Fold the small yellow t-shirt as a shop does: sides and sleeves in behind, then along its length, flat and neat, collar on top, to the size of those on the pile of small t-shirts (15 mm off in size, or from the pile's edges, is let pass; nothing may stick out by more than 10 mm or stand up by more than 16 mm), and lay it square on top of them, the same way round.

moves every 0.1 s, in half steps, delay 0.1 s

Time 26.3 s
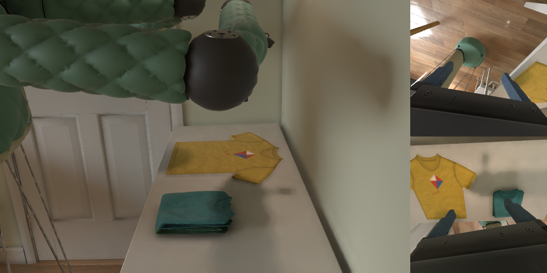C520 R520569517500600500516500401110e501526392 L402586631484592464598519506110e483509554

L511514520512488504500e501600470
L523520520516496499500e501602451
L542524518521506493500e496598438
L558528517525518487500e493598420
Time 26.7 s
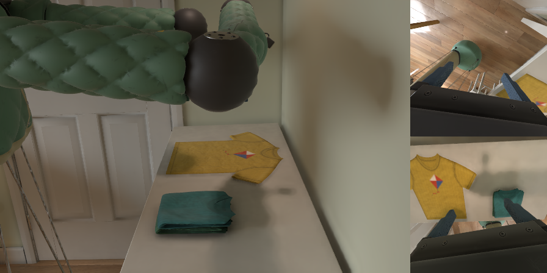C520 R520569517500600500515500401110e501526392 L408591636486596474598518512110e483529546

L575528515530528482500e488600405
L594520517532536477500e482594401
L614506526534544474500e476586409
L641484544537550471500e472584427
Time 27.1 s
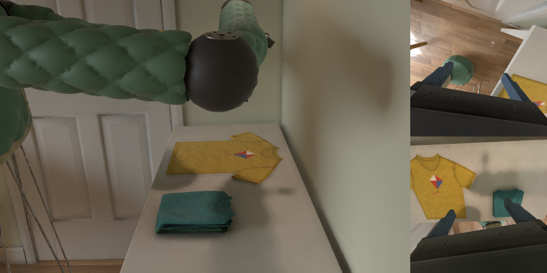C520 R520569517500600500516500401110e501526393 L424596640495600496600504493110e479549528

L662452562537554471500e472578459
L669420573536554475500e473568496
L666400569532552481500e480556521
L664392555528552484500e480550536
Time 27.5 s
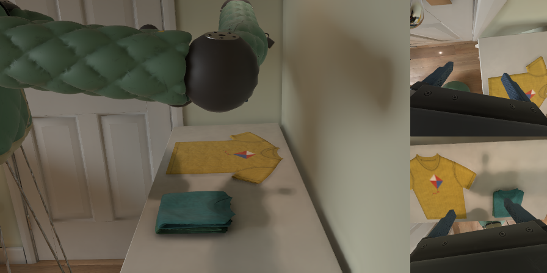C520 R520569517500600500516500401110e501526393 L459584653516597519589494455110e474564526

L656398533528552489500e479546539
L657404509527552493500e478546537
L654416487524552496500e477548537
L648428470522552497500e473548540
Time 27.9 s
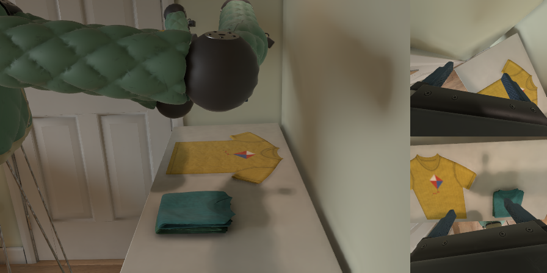C520 R520569517500600500516500401110e501526393 L494564658531591527565501424110e469574534

L639438454522550497500e471548539
L632446440522548497500e468550538
L622456424520548496500e466550538
L607466416517546494500e465548541
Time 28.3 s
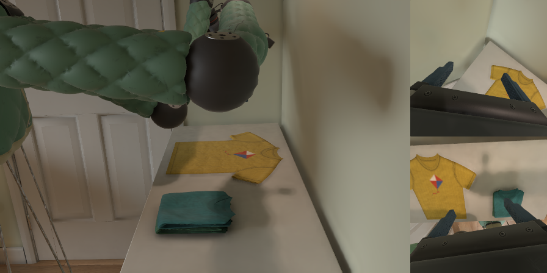C520 R520569517500600500516500401110e501526393 L527552644543586527529516406110e462584542

L593474412517542494500e462546544
L581478412515538495500e460542551
L566482419513534496500e460536564
L547486438511526496500e463528573
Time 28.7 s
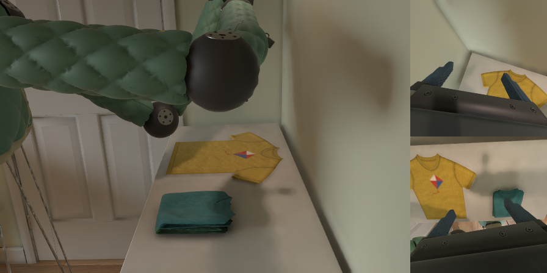C520 R520569517500600500516500401110e501526393 L544549628550583524504525403110e454594553

L534488455509518497500e466520576
L527492466508512497500e466512576
L521498474506510500500e468506574
L516506478504508501500e469502573
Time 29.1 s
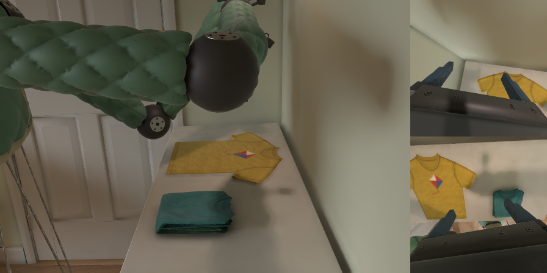C520 R520568517500600500516500401110e501526393 L552550617554581523492532406110e446598569

L513514481503506501500e470500569
L510518484503506503500e470496569
L506524485502506506500e471494566
L504532486500504506500e471492564
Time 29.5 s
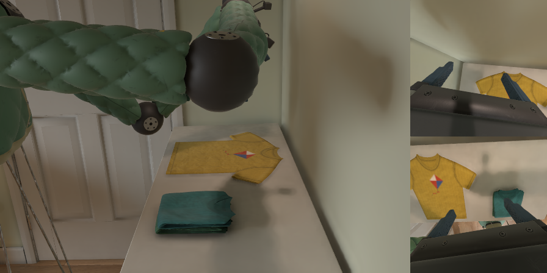C520 R520569517500600500516500401110e501526393 L555556613552583522486534407110e439598584

L500538487498502507500e471490560
L496540489497502509500e472488556
L494544489497502509500e475486552
L492542490495500510500e478484549
